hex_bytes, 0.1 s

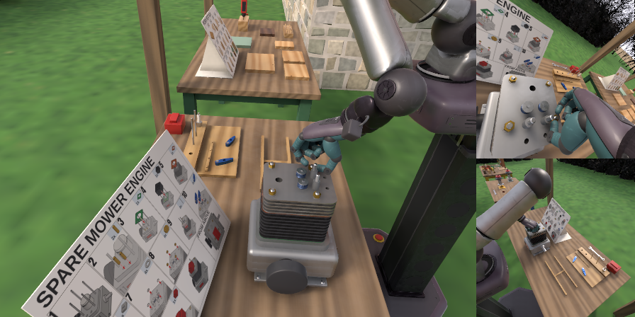R 169 414 535, 0 100 0, -77 0 64, 6, tips 17 32 107, 18 63 108, 6 43 74, -10 40 66, -22 39 59. Base. Camera 628, 1 59 81, 100 -3 0

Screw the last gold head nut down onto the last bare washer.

7FA80480080480057BF0B800800800800800800800800800800800800800800800800800800
